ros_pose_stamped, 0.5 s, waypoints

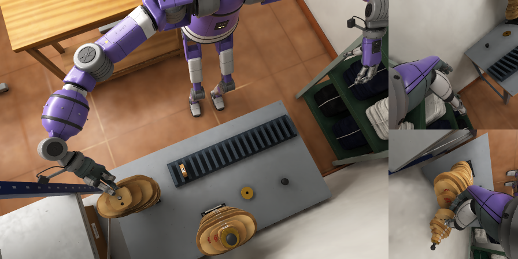R 569 -534 384, 77 63 -2, -2 -2 -100, 20, tips 15 26 124, 23 64 125, 6 59 123, -10 42 57. L 365 428 323, 0 0 -100, -100 0 0, 96, tips 15 12 123, 21 -106 124, 4 -106 125, -13 -107 122. Base. Camera 630 -283 1187, -23 6 -97, 28 96 0
right_pose: {position: {x: 0.5685, y: -0.5338, z: 0.3841}, orientation: {x: -0.647, y: 0.307, z: -0.299, w: 0.631}}
right_gripper: {position: 0.0205}
right_thumb: {thumb_x: 0.0153, thumb_y: 0.0263, thumb_z: 0.1241}
right_index: {index_x: 0.0231, index_y: 0.0641, index_z: 0.1246}
right_middle: {middle_x: 0.0059, middle_y: 0.0594, middle_z: 0.1225}
right_ring: {ring_x: -0.0099, ring_y: 0.0424, ring_z: 0.0568}
left_pose: {position: {x: 0.3653, y: 0.4282, z: 0.3227}, orientation: {x: 0.707, y: -0.707, z: 0.001, w: 0.000}}
left_gripper: {position: 0.0960}
left_thumb: {thumb_x: 0.0151, thumb_y: 0.0120, thumb_z: 0.1231}
left_index: {index_x: 0.0211, index_y: -0.1057, index_z: 0.1242}
left_middle: {middle_x: 0.0040, middle_y: -0.1062, middle_z: 0.1253}
left_ring: {ring_x: -0.0125, ring_y: -0.1069, ring_z: 0.1215}
base: {forward: 0.0000, left: 0.0000, turn_left: 0.000}

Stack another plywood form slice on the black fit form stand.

right_pose: {position: {x: 0.5539, y: -0.5354, z: 0.3785}, orientation: {x: -0.648, y: 0.308, z: -0.298, w: 0.630}}
right_gripper: {position: 0.0323}
right_thumb: {thumb_x: 0.0143, thumb_y: 0.0255, thumb_z: 0.1240}
right_index: {index_x: 0.0236, index_y: 0.0691, index_z: 0.1257}
right_middle: {middle_x: 0.0067, middle_y: 0.0780, middle_z: 0.1268}
right_ring: {ring_x: -0.0099, ring_y: 0.0402, ring_z: 0.0645}
left_pose: {position: {x: 0.3655, y: 0.4279, z: 0.3228}, orientation: {x: 0.707, y: -0.707, z: 0.000, w: 0.000}}
